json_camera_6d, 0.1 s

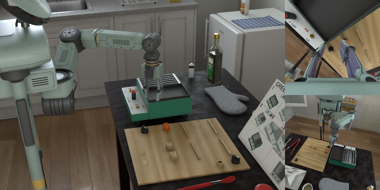R 47 -2 1709, 3 89 45, 91 16 -39, 46. Base. Camera 939, -4 -89 -45
{"arm": {"position": [0.047, -0.002, 1.709], "rotation": [0.422, -0.425, 0.800, 0.906, 0.164, -0.391], "gripper": 0.046}, "base": [0.000, 0.000, 0.000]}

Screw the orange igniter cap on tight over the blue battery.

{"arm": {"position": [0.080, 0.026, 1.685], "rotation": [0.155, -0.450, 0.879, 0.987, 0.034, -0.157], "gripper": 0.046}, "base": [0.000, 0.000, 0.000]}
